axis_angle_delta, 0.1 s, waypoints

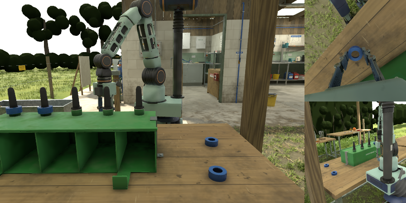R 301 -194 56, 0 0 -100, 35 94 0, 49. Base. Camera 1193 180 350, -96 -16 -21, -16 99 -1

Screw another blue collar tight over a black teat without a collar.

position: 2.9 -0.6 4.4; rotation: 0.00 0.00 1.00 26.6; gripper: 4.0
base: -0.1 0.0 0.0
